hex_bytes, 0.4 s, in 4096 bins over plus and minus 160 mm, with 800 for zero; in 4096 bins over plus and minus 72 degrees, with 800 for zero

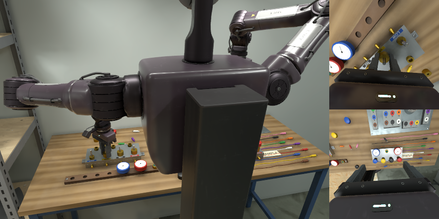R 318 329 971, 0 100 0, 98 0 21, 110. L -264 619 849, 0 100 0, -78 0 62, 29. Base. Camera 673, 0 42 91, 100 -1 0

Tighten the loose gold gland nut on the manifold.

8008008008008008000008008008008017FCD75CB5800800800
